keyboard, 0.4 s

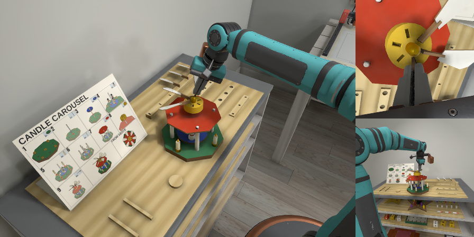R 72 604 763, -32 95 4, -94 -32 9, 3. Base. Camera 834, 0 70 72, 100 0 0

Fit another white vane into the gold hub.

> a5 r1 s1 i2 e2 l12 x3
